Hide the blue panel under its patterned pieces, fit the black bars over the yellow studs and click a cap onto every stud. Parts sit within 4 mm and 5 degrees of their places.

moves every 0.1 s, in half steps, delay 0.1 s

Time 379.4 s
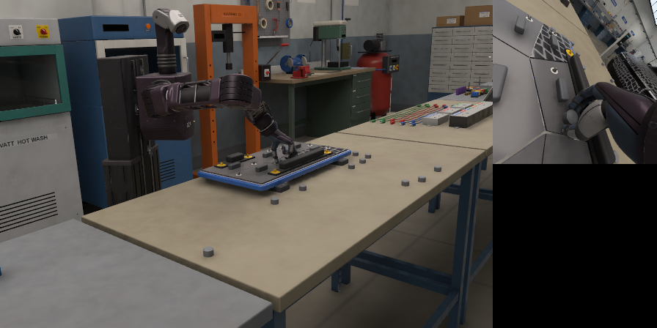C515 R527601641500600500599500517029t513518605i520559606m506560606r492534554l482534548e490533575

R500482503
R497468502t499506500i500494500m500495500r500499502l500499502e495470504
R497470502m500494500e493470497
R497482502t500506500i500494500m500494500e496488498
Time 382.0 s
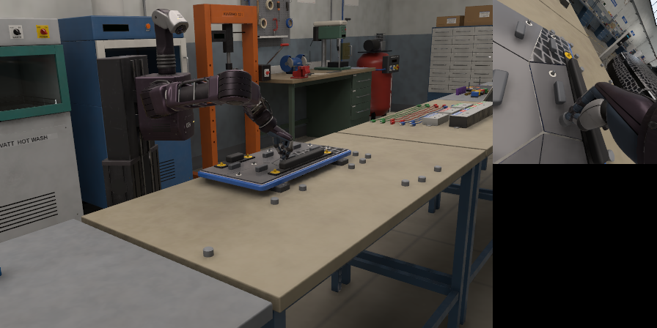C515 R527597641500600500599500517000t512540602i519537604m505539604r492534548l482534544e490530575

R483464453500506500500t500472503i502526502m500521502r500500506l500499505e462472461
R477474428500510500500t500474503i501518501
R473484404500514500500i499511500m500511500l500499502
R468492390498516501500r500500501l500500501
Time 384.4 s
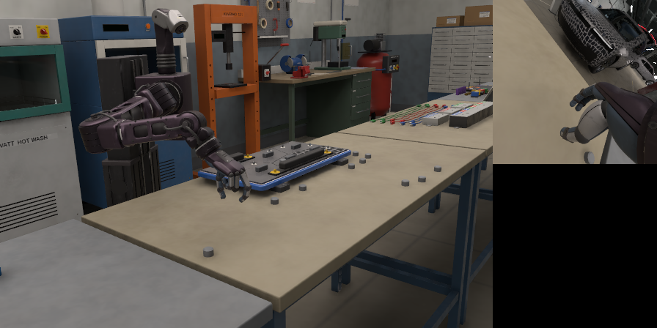C515 R486591516500600500592500460039t513513604i520565606m505565605r492534555l482533550e401555546

R452522396498514501500
R458524407497512500500
R466522426497510500500
R479514454
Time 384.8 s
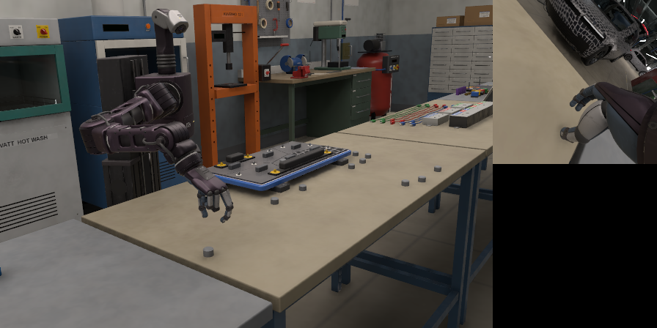C515 R476595495500600501588500452039t513513604i520565606m505565605r492534555l482533550e402555545

R492506481498504501500
hold
hold
hold
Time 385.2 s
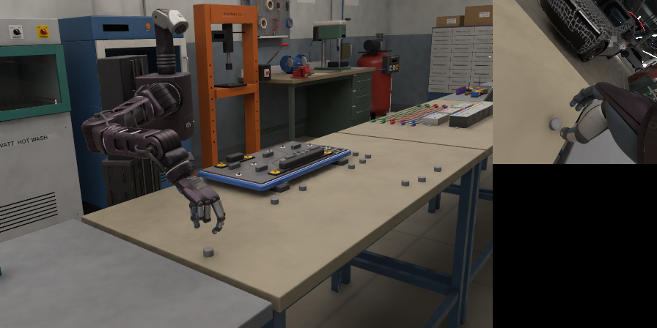C515 R473597489500600500586500449039t513513604i520565606m505565605r492534555l482533550e404554545

hold
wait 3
R501518502t500503500i500498499m500499500
R501538502t500505500i500497499r500500499l500500499
R501552502t500503500i500498500r499500500l501500500e506506498
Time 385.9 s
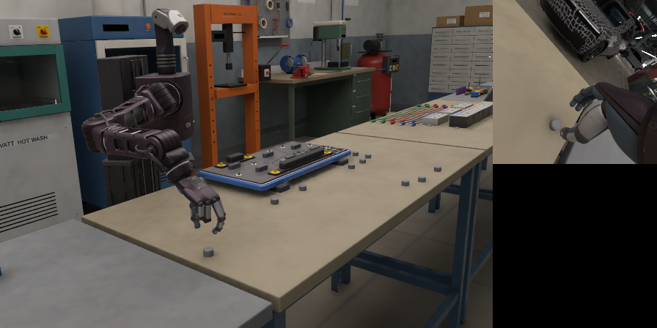C515 R473598489500600500586500449038t513514604i520564605m505565605r492534555l482533550e404554545

R501556502t500503500i500498500m500498500r500500499l500500499e509510499
R501548502t500499500i500501500m500499500r500500501l500500501e510504497
R502534503i500501500e509494496
R500518503
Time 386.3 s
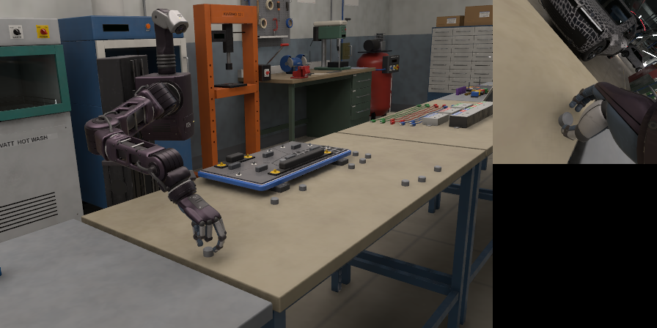C515 R473610489500600500586500449033t513517604i520562605m505563605r492534555l482533550e405554544

R500506503
hold
Rt500504500i500495500m500496500
hold
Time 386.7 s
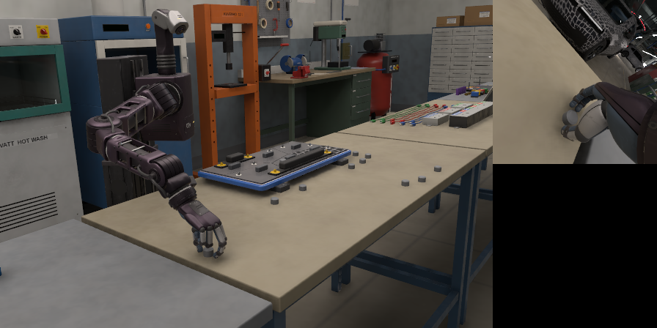C515 R473612489500600500586500449033t513517604i520562605m505562605r492534556l482533550e405554544

Rt500504500i500495500m500496500
Rt500504500i500495500m500496500
Ri500495500m500496500
Rt500503500i500495500m500496500
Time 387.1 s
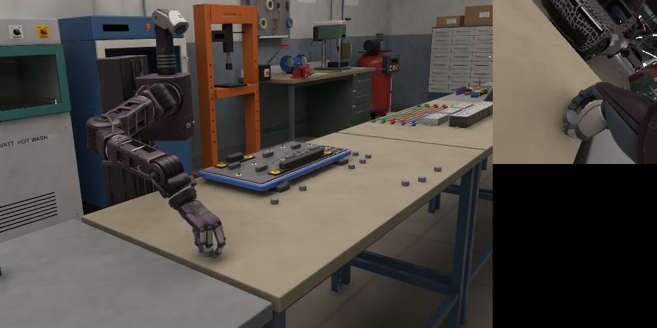C515 R473612489500600500586500449022t513522604i520555605m505557605r492534556l482533550e405554544

Rt500504500i500495500m500496500
Rt500504500i500495500m500496500
Rt500499500i499500500m500495500
Rt500504499i499498499m500499499r500500499l500500499
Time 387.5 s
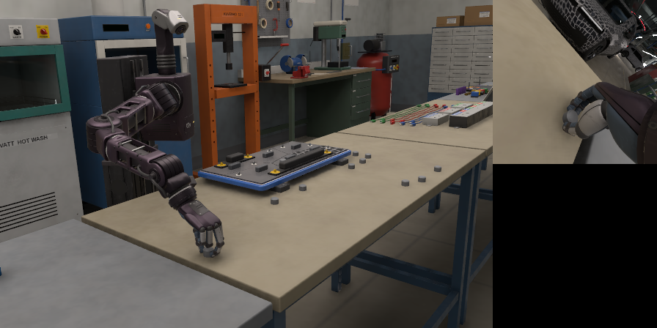C515 R473612489500600500586500449018t513522605i521552606m505554605r492534556l482533550e405554544

R500496503m500500499r500500498l500500498
R500484503t500507498i500497499m500500499r500500497
R501468504t501506499m500498500l501500498
R503444508500498500500
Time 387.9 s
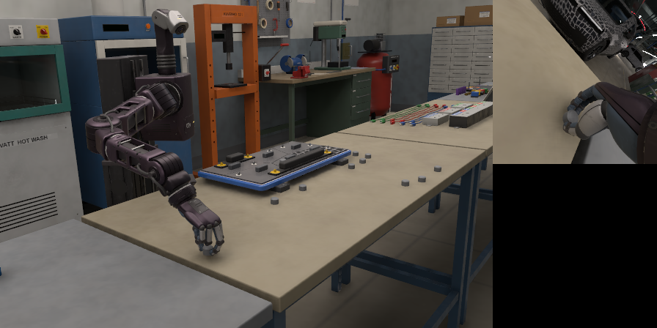C515 R473610489500600500586500449018t512523604i520553605m505554605r492534553l482533549e405554544

R504424516
R509418533500498500500
R512426551500496500500
R515446565500494500500e481510508
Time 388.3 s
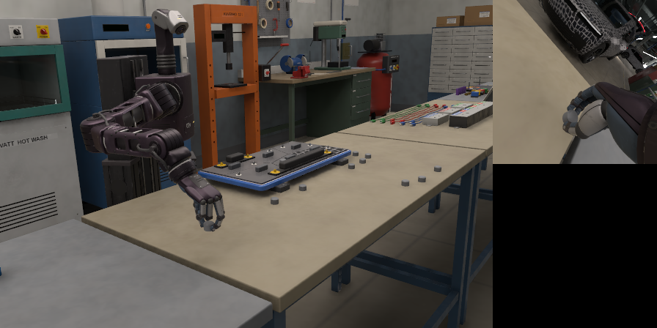C515 R475595493500600500587500450018t513523604i520552605m505554606r492534553l483533548e402554545

R519468578500494500500e480512510
R523486594502492499500e480512510
R524496606503492500500e480510510
R523500594501492502500e487508507
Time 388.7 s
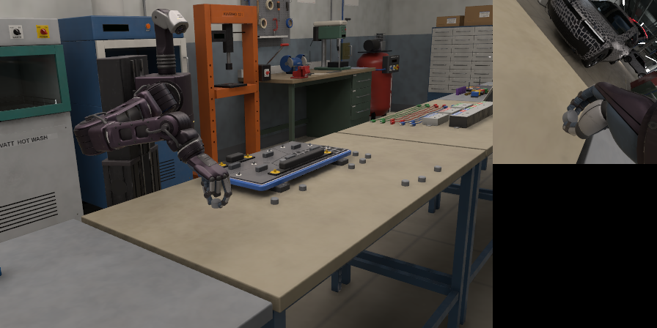C515 R478589510500600500589499454018t513523604i520552605m505554606r492534553l483533548e398556547

R518502573501494502500
R510502542
R504500516502498499500
hold
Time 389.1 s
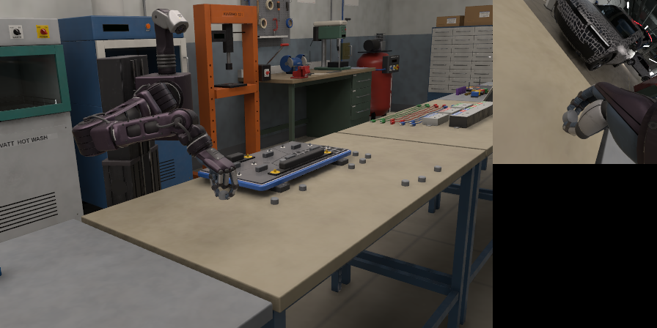C515 R481590522500600500590500457018t513523604i520552605m505554606r492534553l483533548e396557548

hold
hold
B500502500
B501507498
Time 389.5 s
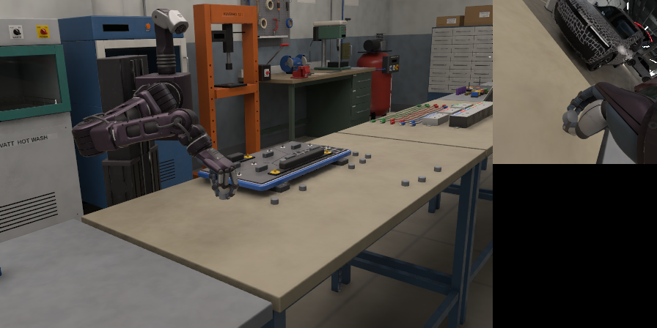C515 R481589522500600500591500458018t513523604i520552605m505554606r492534553l483533548e396557548

B502515496
B502523493
B503530491
B504537490
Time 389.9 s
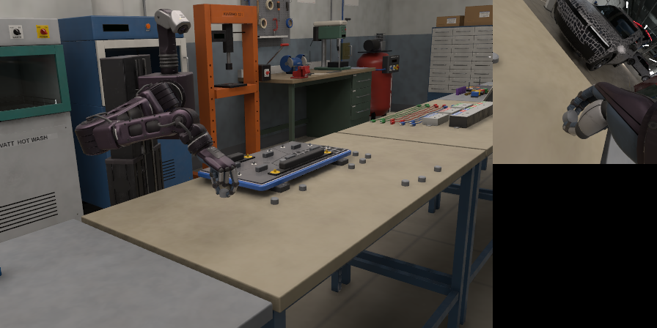C515 R481590528500600500590500456018t513523604i520552605m505554606r492534553l483533548e397557554

B505543488
B506550486
B507555484
B507560483
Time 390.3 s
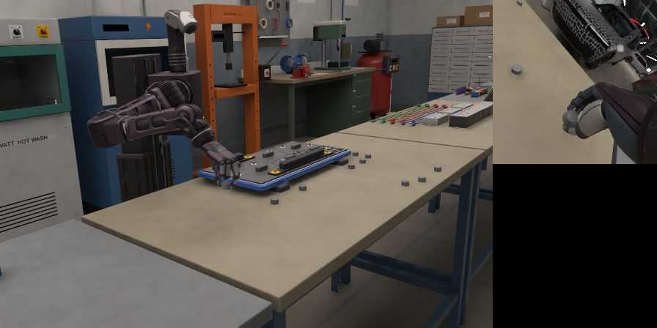C515 R482589544500600500588500453018t513523604i520552605m505554606r492534553l483533548e398557571

B508564481
B508567481
B509570480
Rt500504499m500497498r500501499l500501499 B509572480
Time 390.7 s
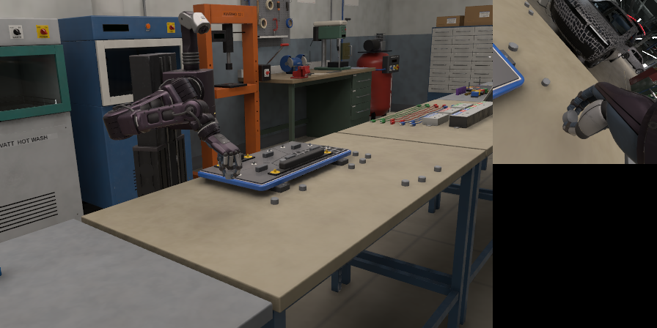C515 R484590570500600500585500447018t513523604i520552605m505554606r492534553l483533548e403557606

B509573479
B509573479
B509571479
B509570480
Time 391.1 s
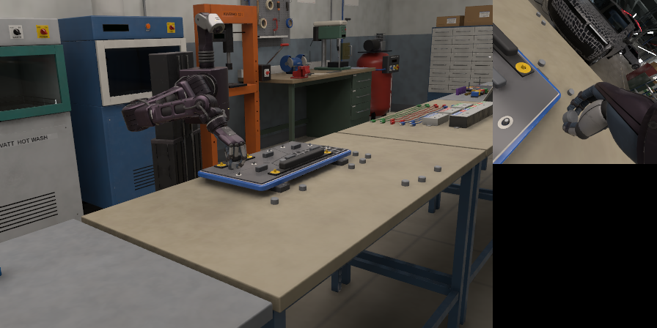C515 R488589596500600500582500442018t513522604i520552605m505553605r492535552l482534547e409557637

B508568481
B507565482
B507560483
B507555484
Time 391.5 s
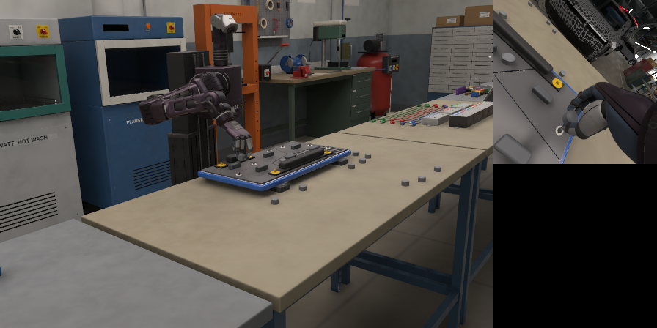C515 R492589617500600500579500438018t513522604i520552605m505553605r492535552l482534547e414557658

B506550485
B505543487
B504537490
B503530492
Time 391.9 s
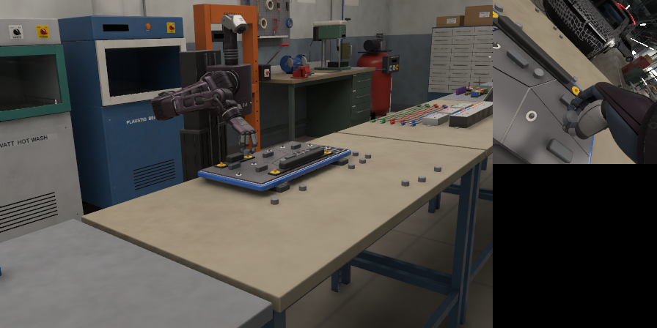C515 R497589633500600500576500435018t513522604i520552605m505553605r492535552l482534547e420557679

B503523494
B502515495
B501507497
hold
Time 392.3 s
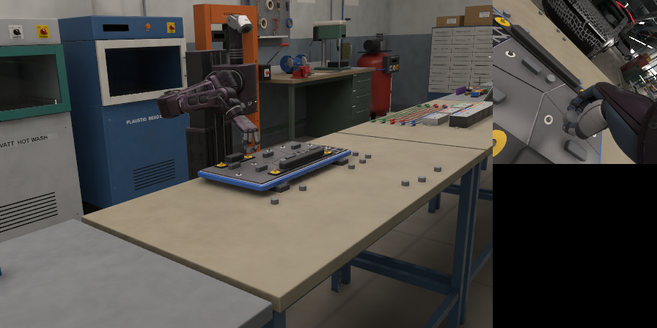C515 R499589640500600500575500434018t513522604i520552605m505553605r492535552l482534547e424557688

hold
hold
hold
hold
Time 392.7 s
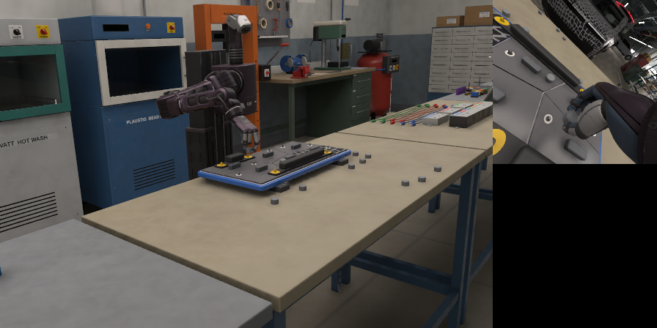C515 R498590640500600500575500434018t513522604i520552605m505553605r492535552l482534547e424557689

hold
hold
R512508517500498500500
R522516530
R520524526499498502500
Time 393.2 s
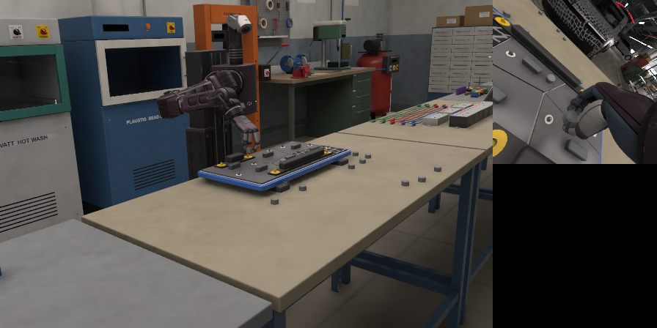C515 R499590641500600500575500434018t513522604i520552605m505553605r492535552l482534547e424557689

R509530512
R503532502
R500532500
R502530501
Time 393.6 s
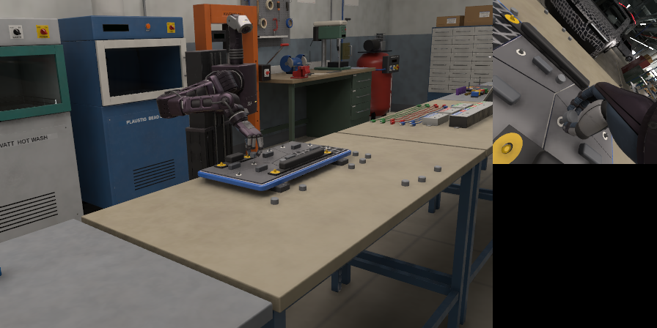C515 R501596644500600500576500435018t513522604i520552605m505553605r492535552l482534547e424556689

R500526503m500499500e502508501
R500516503
hold
R502500501
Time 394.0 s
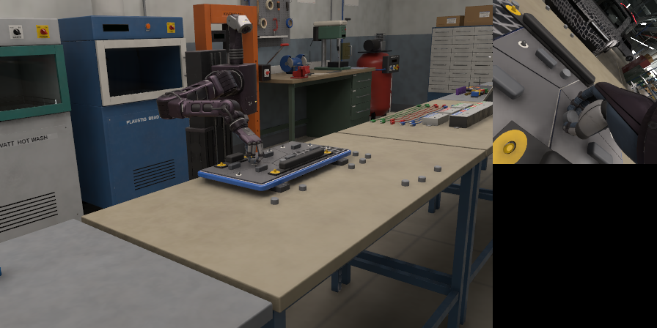C515 R501601644500600500576500435018t513523604i520552605m505554605r492535552l482534547e424557689

hold
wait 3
R501500498
hold
hold
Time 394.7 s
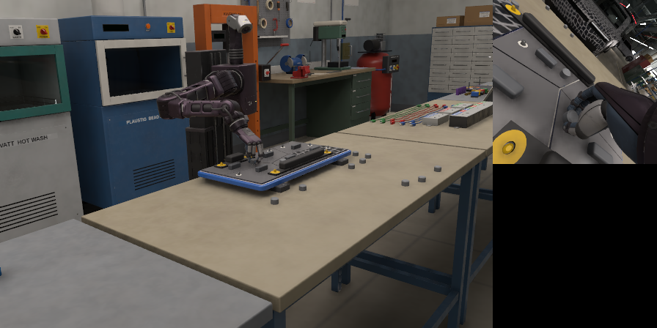C515 R501601644500600500576500435018t513522604i520552605m505554605r492535552l482534547e424557689

hold
Rt500503500i500499500
Rt499500500i500499500m500500501
Rt500498500i500502500m500502500
Rt500496500i500504500m500505500
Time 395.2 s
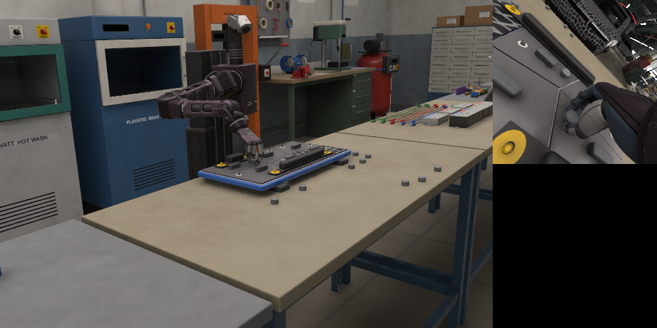C515 R501601644500600500576500435019t513522605i521553605m505554606r492535552l482534547e424557689

Rt500496500i500505500
Ri500506500m500504500
Rt500499500r500500502l500500501
Rt500501500
